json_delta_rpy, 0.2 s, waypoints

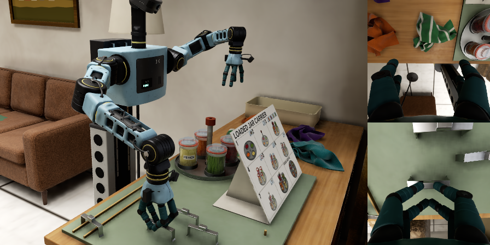R 516 -513 61, 0 0 -100, 100 -4 0, 16, tips 19 -16 130, 19 16 130, -19 6 127, -19 -5 127. L 363 324 310, 0 0 -100, 0 -100 0, 112, tips 19 66 131, 19 -66 131, -19 -66 131, -19 66 131. Base. Camera 973 -1160 611, -48 82 -31, 86 52 3

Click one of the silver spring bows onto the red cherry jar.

{"right": {"position": {"x": 0.3, "y": 16.2, "z": 33.0}, "rotation": {"roll": 0.0, "pitch": 0.1, "yaw": 2.5}, "grip": 0.01, "thumb": {"thumb_x": 0.0, "thumb_y": 16.5, "thumb_z": -6.8}, "index": {"index_x": 0.0, "index_y": -24.1, "index_z": -11.1}, "middle": {"middle_x": 0.0, "middle_y": -11.8, "middle_z": -7.2}, "ring": {"ring_x": 0.0, "ring_y": 12.7, "ring_z": -6.6}}, "left": {"position": {"x": 0.2, "y": -0.2, "z": 0.0}}, "base": {"forward": 0.0, "left": -0.1, "turn_left": 0.0}}
